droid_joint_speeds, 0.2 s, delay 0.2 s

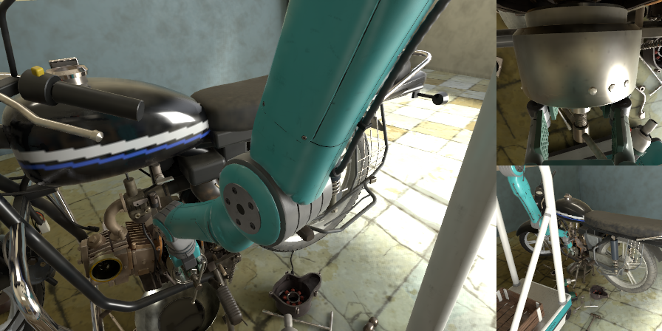R joints 1 15 44 -11 -49 19, 820 -44 378, 19 -15 -97, -24 -97 10, 41. Camera 257 211 1039, 65 -57 -49, -68 -73 -5

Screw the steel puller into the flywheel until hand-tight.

[-0.18, 0.31, -0.67, -0.56, -0.02, 0.57, 0.58]
